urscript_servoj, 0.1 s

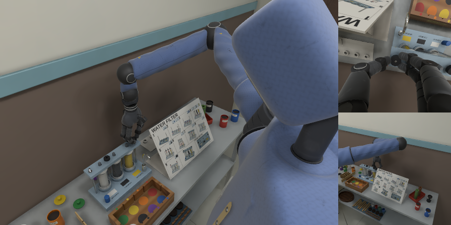R joints 109 59 -119 116 -75 3 63, 653 -397 1063, 0 0 -100, 13 99 -1, 17, tips 0 -20 176, 15 19 177, -15 19 177. Torso joints 844. Base. Camera 148 291 1822, 34 -74 -58, -91 -42 2
servoj([1.8988, 1.0287, -2.0707, 2.0320, -1.3113, 0.0471, 1.1018])
rq_move(227)
set_thumb([0.000, -0.020, 0.176])
set_index([0.015, 0.019, 0.177])
set_middle([-0.015, 0.019, 0.177])
set_torso([0.844])
set_base([0.000, 0.000, 0.0000])

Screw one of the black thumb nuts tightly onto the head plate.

servoj([1.8882, 1.0310, -2.0540, 2.0313, -1.3206, 0.0489, 1.5112])
rq_move(252)
set_thumb([0.000, -0.008, 0.172])
set_index([0.015, 0.012, 0.175])
set_middle([-0.015, 0.011, 0.174])
